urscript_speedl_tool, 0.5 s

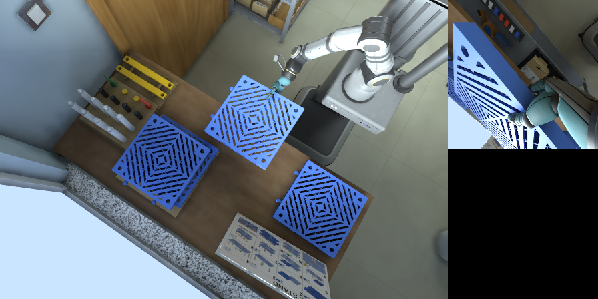R 180 1127 467, -56 -12 -82, -7 99 -10, 22, tips 17 22 106, 20 57 105, 2 55 103. Base. Camera 1264, 0 98 22, 100 1 0

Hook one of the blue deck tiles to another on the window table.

speedl(in_tool([-0.002, -0.001, -0.001, 0.00, 0.00, 0.00]), a=5)
rq_move(233)
set_thumb([0.000, 0.000, 0.000])
set_index([0.000, 0.000, 0.000])
set_middle([0.000, 0.000, 0.000])
set_base([-0.094, 0.151, -0.002])
